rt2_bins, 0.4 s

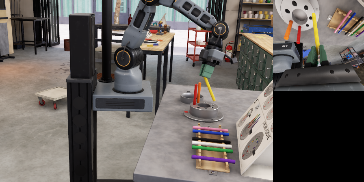R 379 -243 1050, -29 -22 -93, 31 -94 12, 11. Base. Camera 60 -1481 1330, 3 96 -28, 100 -2 3

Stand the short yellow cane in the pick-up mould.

0 144 162 127 123 180 145 255 128 128 128
